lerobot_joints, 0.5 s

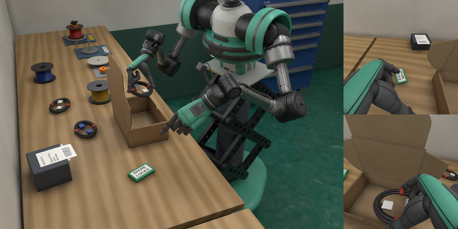R joints 27 15 -23 130 12 -93 64, 493 -53 141, 17 50 -85, 95 -32 0, 60, tips 15 -6 125, 15 95 127, 6 45 63, -10 43 56, -22 41 51. L joints 31 41 0 105 61 -75 35, 569 264 154, 7 -59 -81, -99 -13 1, 67, tips 15 10 124, 16 -100 126, 6 -44 74, -10 -41 66, -21 -39 60. Torso joints 220. Base. Camera 1159 997 768, -53 -67 -52, -79 62 0
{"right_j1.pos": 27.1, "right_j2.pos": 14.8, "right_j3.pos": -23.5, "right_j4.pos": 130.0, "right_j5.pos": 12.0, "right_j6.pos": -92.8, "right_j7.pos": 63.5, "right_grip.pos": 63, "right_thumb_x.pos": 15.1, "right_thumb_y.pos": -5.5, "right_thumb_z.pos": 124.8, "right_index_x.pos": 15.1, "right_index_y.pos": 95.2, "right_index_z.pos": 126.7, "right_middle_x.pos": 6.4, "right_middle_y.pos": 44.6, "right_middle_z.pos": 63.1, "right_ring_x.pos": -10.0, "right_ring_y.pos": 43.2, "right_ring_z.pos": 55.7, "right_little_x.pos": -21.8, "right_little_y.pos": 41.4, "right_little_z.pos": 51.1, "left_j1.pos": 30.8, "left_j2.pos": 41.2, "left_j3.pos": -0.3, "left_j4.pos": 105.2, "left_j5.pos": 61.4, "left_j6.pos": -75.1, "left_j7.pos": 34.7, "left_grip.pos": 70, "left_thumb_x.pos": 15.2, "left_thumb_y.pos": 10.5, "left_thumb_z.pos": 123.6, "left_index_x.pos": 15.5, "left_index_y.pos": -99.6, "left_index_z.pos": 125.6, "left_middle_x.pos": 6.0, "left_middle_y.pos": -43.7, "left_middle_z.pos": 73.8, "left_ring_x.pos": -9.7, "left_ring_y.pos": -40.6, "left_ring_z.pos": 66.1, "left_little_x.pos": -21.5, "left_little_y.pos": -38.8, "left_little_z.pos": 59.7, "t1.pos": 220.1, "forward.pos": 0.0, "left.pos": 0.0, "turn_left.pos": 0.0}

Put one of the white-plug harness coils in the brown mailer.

{"right_j1.pos": 26.9, "right_j2.pos": 14.9, "right_j3.pos": -23.2, "right_j4.pos": 130.2, "right_j5.pos": 12.2, "right_j6.pos": -92.8, "right_j7.pos": 63.4, "right_grip.pos": 47, "right_thumb_x.pos": 15.9, "right_thumb_y.pos": 14.7, "right_thumb_z.pos": 126.7, "right_index_x.pos": 15.4, "right_index_y.pos": 81.6, "right_index_z.pos": 128.4, "right_middle_x.pos": 6.4, "right_middle_y.pos": 44.7, "right_middle_z.pos": 63.2, "right_ring_x.pos": -10.2, "right_ring_y.pos": 42.6, "right_ring_z.pos": 55.9, "right_little_x.pos": -21.3, "right_little_y.pos": 40.9, "right_little_z.pos": 51.5, "left_j1.pos": 30.8, "left_j2.pos": 41.2, "left_j3.pos": -0.4, "left_j4.pos": 105.5, "left_j5.pos": 61.2, "left_j6.pos": -75.1, "left_j7.pos": 35.0, "left_grip.pos": 70, "left_thumb_x.pos": 15.1, "left_thumb_y.pos": 11.0, "left_thumb_z.pos": 123.1, "left_index_x.pos": 15.4, "left_index_y.pos": -104.1, "left_index_z.pos": 123.9, "left_middle_x.pos": 6.0, "left_middle_y.pos": -43.7, "left_middle_z.pos": 74.6, "left_ring_x.pos": -9.7, "left_ring_y.pos": -40.7, "left_ring_z.pos": 65.8, "left_little_x.pos": -21.3, "left_little_y.pos": -38.7, "left_little_z.pos": 59.6, "t1.pos": 220.1, "forward.pos": 12.5, "left.pos": 41.7, "turn_left.pos": 0.0}
